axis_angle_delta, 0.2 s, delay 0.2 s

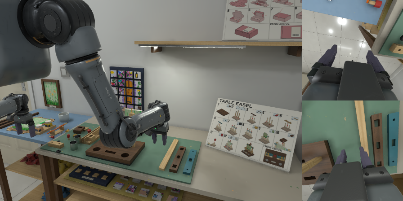R 527 -338 94, 30 0 -95, 0 -100 0, 43. L 386 449 68, 0 0 -100, 0 -100 0, 94. Base. Camera -388 -622 605, 90 33 -29, 34 -94 0

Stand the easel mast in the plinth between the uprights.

right position: 3.2 -3.9 -1.7; rotation: -0.01 1.00 0.03 14.7
left position: 0.0 0.0 0.0; rotation: -0.92 0.39 0.01 0.1
base: 0.0 0.0 0.0
